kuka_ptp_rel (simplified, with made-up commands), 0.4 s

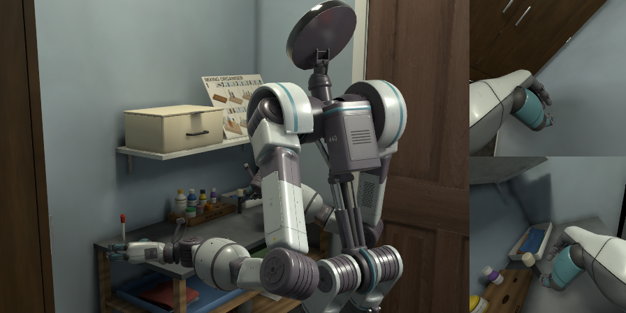R joints 30 12 -34 113 -35 -84 120, 701 -91 87, 73 23 -65, 31 -95 1, 22, tips 21 29 153, 23 88 155, 8 54 93. L joints -28 15 22 126 -62 -52 172, 332 614 98, 91 38 -18, 37 -93 -9, 22, tips 21 -37 154, 30 -80 155, 6 -79 155. Torso joints 511. Base. Camera -1296 1068 718, 86 -47 -19, -48 -88 0

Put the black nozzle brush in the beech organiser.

R: PTP_REL {A1 0.26, A2 -0.15, A3 0.08, A4 -0.56, A5 -0.12, A6 0.18, A7 0.13}
R: GRIP(21.0)
L: GRIP(22.2)
